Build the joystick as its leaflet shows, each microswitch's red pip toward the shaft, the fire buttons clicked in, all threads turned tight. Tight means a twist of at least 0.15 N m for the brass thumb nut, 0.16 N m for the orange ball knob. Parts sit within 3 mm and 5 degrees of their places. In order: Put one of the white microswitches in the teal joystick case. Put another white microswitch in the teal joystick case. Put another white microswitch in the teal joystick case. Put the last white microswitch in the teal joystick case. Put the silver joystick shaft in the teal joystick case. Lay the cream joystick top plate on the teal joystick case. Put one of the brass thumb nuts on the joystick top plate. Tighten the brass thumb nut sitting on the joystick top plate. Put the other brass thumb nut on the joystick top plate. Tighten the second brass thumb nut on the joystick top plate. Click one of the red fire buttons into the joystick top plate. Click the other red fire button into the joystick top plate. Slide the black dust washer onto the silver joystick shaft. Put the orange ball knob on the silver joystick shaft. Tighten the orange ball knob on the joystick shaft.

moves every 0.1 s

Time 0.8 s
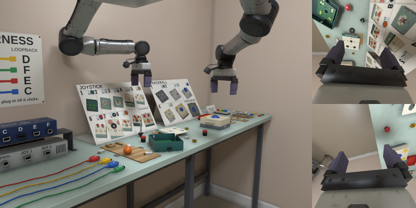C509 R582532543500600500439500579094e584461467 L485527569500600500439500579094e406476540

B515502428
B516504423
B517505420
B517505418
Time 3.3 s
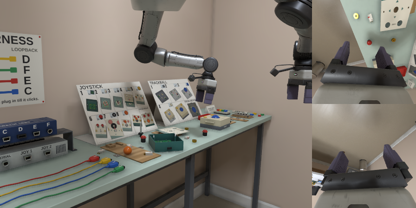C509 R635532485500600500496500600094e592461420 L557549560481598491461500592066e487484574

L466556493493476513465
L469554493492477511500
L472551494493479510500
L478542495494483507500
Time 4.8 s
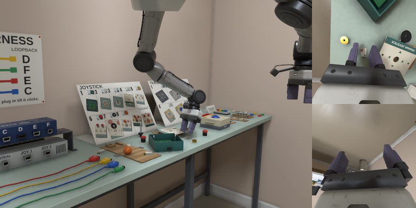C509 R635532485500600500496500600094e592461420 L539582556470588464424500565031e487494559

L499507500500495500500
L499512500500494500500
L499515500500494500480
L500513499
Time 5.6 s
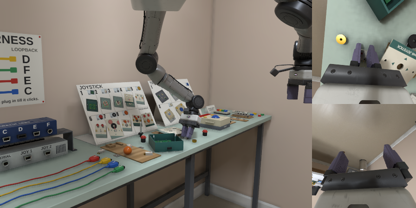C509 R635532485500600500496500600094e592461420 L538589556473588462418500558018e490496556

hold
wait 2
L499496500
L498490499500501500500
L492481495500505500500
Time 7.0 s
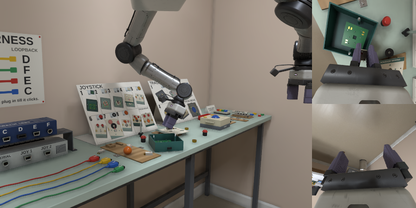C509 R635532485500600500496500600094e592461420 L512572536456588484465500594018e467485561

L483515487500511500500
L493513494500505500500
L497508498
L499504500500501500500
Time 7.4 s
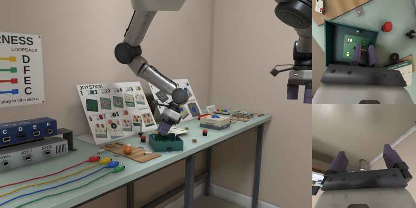C509 R635532485500600500496500600094e592461420 L507577533454588489475500597018e467486559

hold
L500500500
hold
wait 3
L500503500
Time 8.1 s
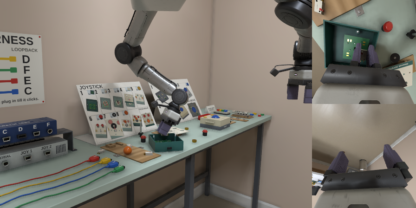C509 R635532485500600500496500600094e592461420 L507578533454588489476500597018e468486558

L501507500
L501511499
L501513499
L500512499
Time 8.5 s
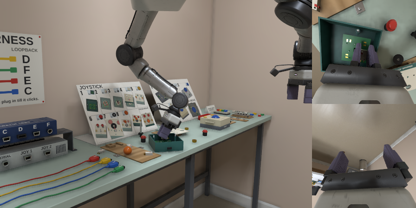C509 R635532485500600500496500600094e592461420 L507582532454588489476500597018e469488557

L500509500
L500506501
L501504500
L500503500
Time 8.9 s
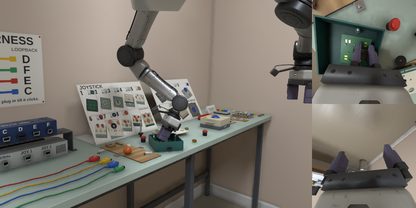C509 R635532485500600500496500600094e592461420 L507585532454588489476500597018e470489556

hold
hold
L500500500
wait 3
L500500500500500500510
L500500500500500500503
hold
hold
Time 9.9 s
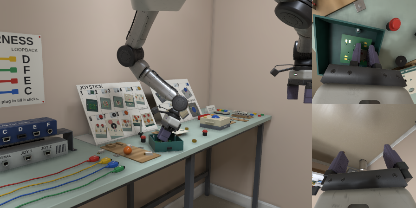C509 R635532485500600500496500600094e592461420 L507585532454588489476500597024e470489556

hold
hold
hold
hold
L500496500
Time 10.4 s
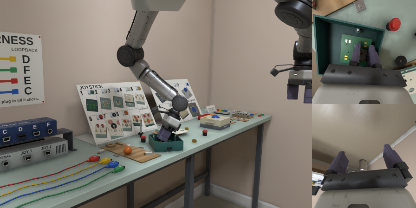C509 R635532485500600500496500600094e592461420 L507585532454588489476500597021e470489556

L498490500500502501510
L492479499500508501500
L484471496500516500500
L472470492500528500500
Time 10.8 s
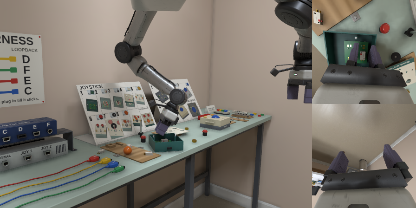C509 R635532485500600500496500600094e592461420 L503575531453588496491499600031e467485560

L462476488500539500500
L456487486499546500500
L454498485499549501500
L456508485500549501500
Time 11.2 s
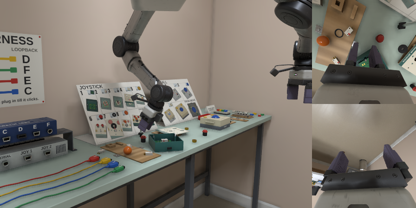C509 R635532485500600500496500600094e592461420 L485571526460588526554500584031e464480564

L460514485500546500500
L467518488499537500500
L476519491499527500500
L487515495500516500500
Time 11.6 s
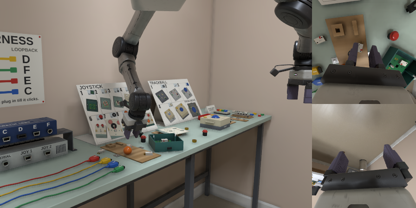C509 R635532485500600500496500600094e592461420 L472579521477588541588501548031e463482560

L493510497500508500500
hold
hold
hold
hold
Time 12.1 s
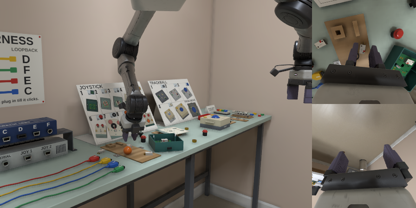C509 R635532485500600500496500600094e592461420 L472580521478588542589501545031e464484559

hold
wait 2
L500504500
L500508499
L500512499
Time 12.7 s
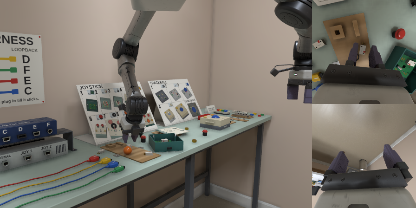C509 R635532485500600500496500600094e592461420 L472582521478588542589501545031e464484558

L500514499500501499480
L500513500
L500509499
hold
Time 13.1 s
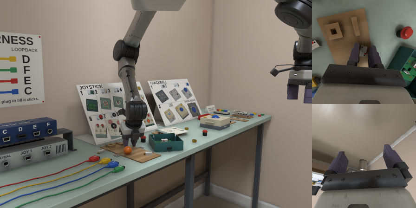C509 R635532485500600500496500600094e592461420 L471587521480588542590500544022e465487555

L500501500
hold
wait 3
L501496500
L503490501
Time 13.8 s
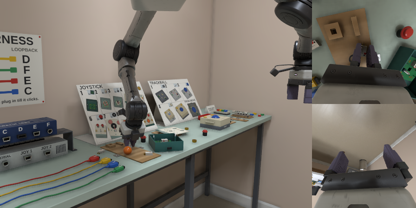C509 R635532485500600500496500600094e592461420 L472587521480588542590500544018e465486555

L510480503500502500500
L519471506500504500500
L532465508501506500500
L541465511501507501500
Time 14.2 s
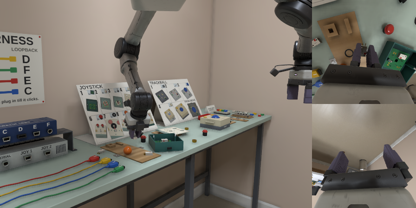C509 R635532485500600500496500600094e592461420 L479576523482588543592500539018e466483562

L550473513501509501500
L552484514501510500500
L546501512501508500500
L536514508501506500500
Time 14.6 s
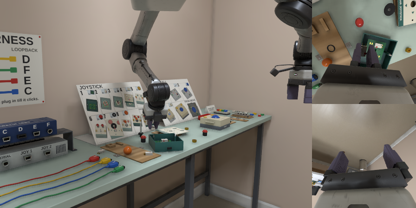C509 R635532485500600500496500600094e592461420 L499569528486588546596500528018e475484568

L522520505500504500500
L511519502500503500500
L504514501
L502509500
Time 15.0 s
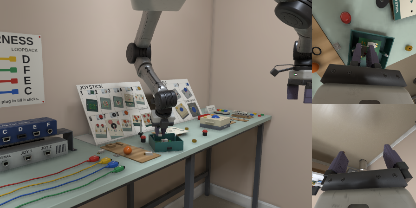C509 R635532485500600500496500600094e592461420 L505576529488587547597500523018e479487565

L500504500
hold
hold
L500500500
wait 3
L500504500
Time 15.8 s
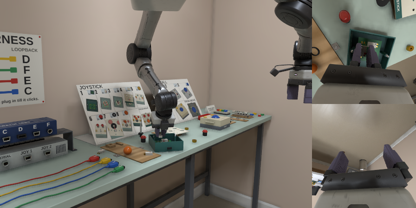C509 R635532485500600500496500600094e592461420 L505577529488587547597500524018e480488565

L500508500
L500511500
L500512500500499499500
L500511501
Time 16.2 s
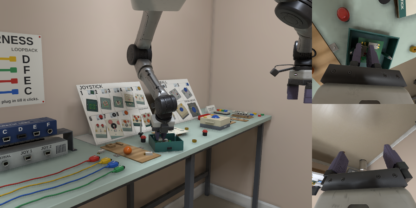C509 R635532485500600500496500600094e592461420 L505581529488587547597500524018e480489563

L500509500
L500506500
L500505500
hold
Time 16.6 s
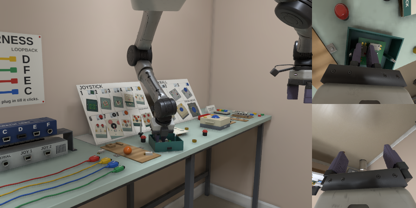C509 R635532485500600500496500600094e592461420 L505584529489587547597499524018e480490561

hold
hold
L500500500
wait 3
L500500500500500500510
L500500500500500500503
hold
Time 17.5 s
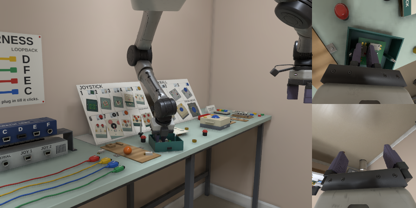C509 R635532485500600500496500600094e592461420 L505584529489587547597499524021e480490561

hold
hold
hold
hold
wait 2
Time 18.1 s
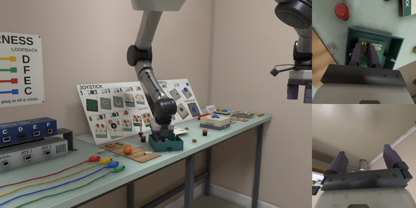C509 R635532485500600500496500600094e592461420 L505584529489587547597499524021e480490561

L500497500
L500493500
L498486500500501500500
L495480498500503500510
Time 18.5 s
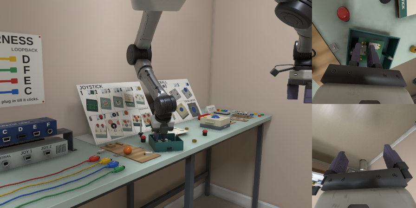C509 R635532485500600500496500600094e592461420 L505580529489588547597499524021e480489563

L484478495500506500500
L472480491500510500500
L457486486500515501500
L448492482500519501500
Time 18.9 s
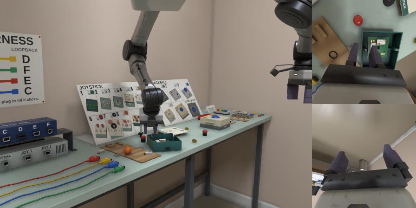C509 R635532485500600500496500600094e592461420 L492573525497588548600500507031e474485566

L444499481499521500500
L443504480499522500500
L443508480500521500500
L444510479500521500500
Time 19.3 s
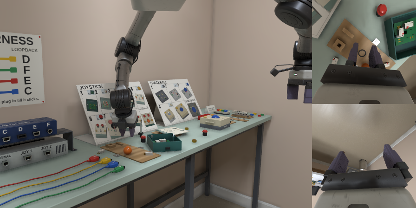C509 R635532485500600500496500600094e592461420 L468575517512588546597500476031e466484561

L447511480499520501500
L452512483499518501500
L462512486499514500500
L471511490500511500500e495506480
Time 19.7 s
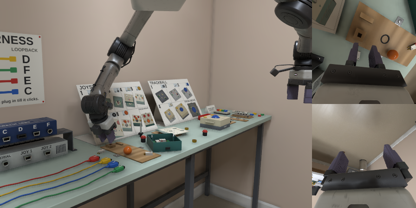C509 R635532484500600500496500600094e592461420 L450580510522588541589499454031e459485551

L482509494500507501500
L492506497
L496503499
L498501499500500500500
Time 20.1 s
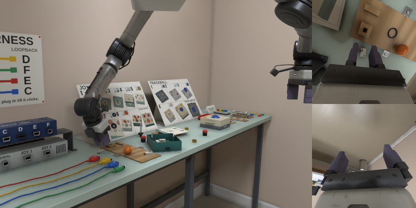C509 R635532485500600500496500600094e592461420 L446582509523588540586500450031e459487546

L500500500
hold
hold
L500500500
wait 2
L500503500500499500500
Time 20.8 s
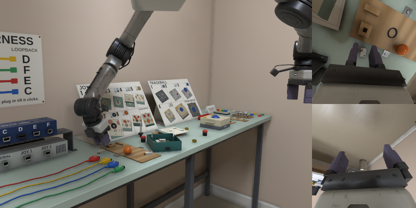C509 R635532485500600500496500600094e592461420 L446582509524588540586500450031e459487546

L500507500500498500500
L500513499500497500500
L500515499500497500480
L500513499
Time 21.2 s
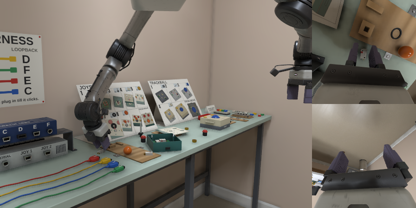C509 R635532485500600500496500600094e592461420 L446586509522588541588500453031e459488543

L500508500
L501504500
hold
hold
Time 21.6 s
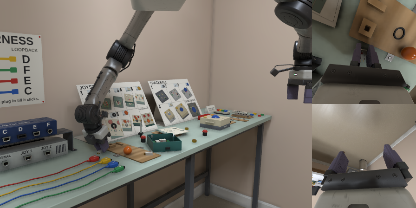C509 R635532485500600500496500600094e592461420 L446588509522588542588500453018e460489541

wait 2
L503496500
L507489501500502500500
L518479505500507500500
L531472508500512500500
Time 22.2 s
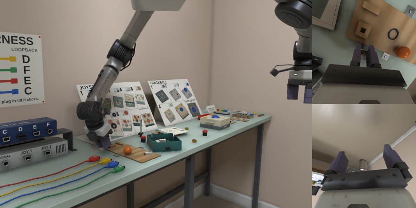C509 R635533484500600500496500600094e592461420 L449584509523588540586500450018e460488546

L547471512500517500500
L559474514500520499500
L566479515500523499500e536494542
L568484515500524499500e541495539
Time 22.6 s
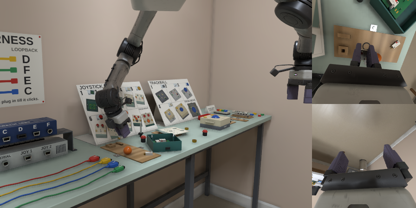C509 R635532485500600500496500600094e592461420 L471573514533589532570500428018e471484564

L569489515500525499500
L568494515500525500500
L565501515500524500500
L560507513500521499500
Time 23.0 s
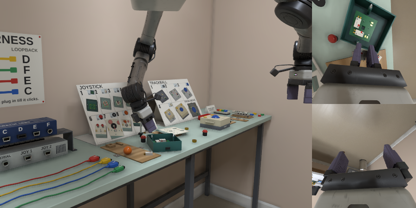C509 R635532485500600500496500600094e592461420 L499571520542589519541500409018e487481577

L545513510500516499500
L531516507500511500500
L516515504500507500500
L507510501
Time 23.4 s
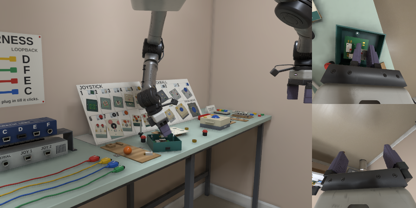C509 R635532485500600500496500600094e592461420 L514576523546588511524500403018e496481579

L501505500
hold
hold
hold
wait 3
